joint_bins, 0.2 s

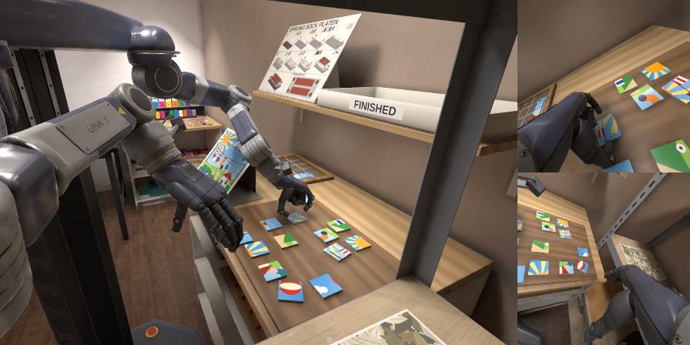R joints 32 77 -95 136 41 -103 98, 343 -81 174, 0 0 -100, 100 0 0, 96, tips 15 -12 123, 21 106 124, 4 106 125, -13 107 122, -28 104 102. L joints 60 71 -118 107 22 -74 116, 469 262 33, 12 -12 -99, -72 -69 0, 36, tips 15 -12 112, 15 -82 113, 6 -44 74, -10 -40 66, -21 -39 60. Torso joints 623. Base. Camera 535 -444 458, -23 89 -39, 97 26 1

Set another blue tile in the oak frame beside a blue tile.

128 128 128 128 128 128 128 255 128 128 128 128 128 128 128 128 128 128 128 128 128 128 128 128 127 127 127 127 128 128 97 128 128 128 128 128 128 128 128 128 128 128 128 128 128 128 128 128 128 128
